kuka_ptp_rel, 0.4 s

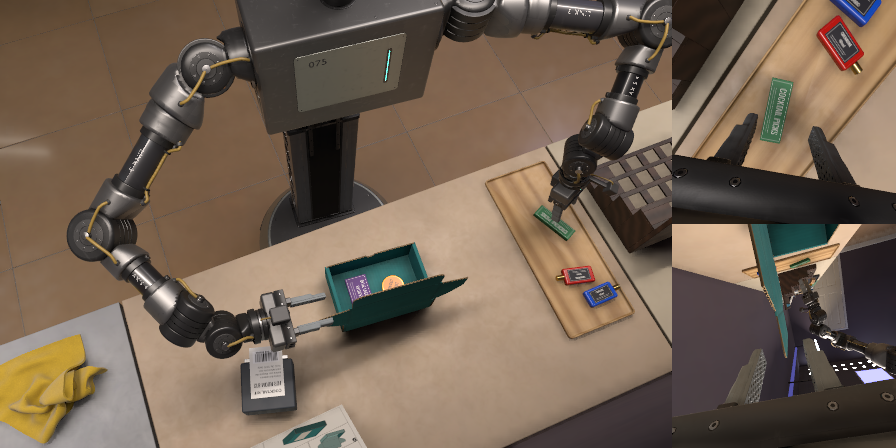R joints 47 51 -62 94 -35 41 43, 503 -163 1114, 0 99 -17, -100 0 -1, 44. L joints 83 75 -120 115 -51 -28 -28, 386 502 960, 21 11 -97, 48 -88 0, 60. Torso joints 910. Base. Camera 793 -231 2251, -38 12 -92, 29 96 1

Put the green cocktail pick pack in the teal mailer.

R: PTP_REL {A1 -0.05, A2 0.01, A3 0.08, A4 0.39, A5 0.06, A6 -0.36, A7 0.16}
L: PTP_REL {A1 -0.15, A2 0.77, A3 0.13, A4 -0.59, A5 0.59, A6 0.66, A7 -1.15}
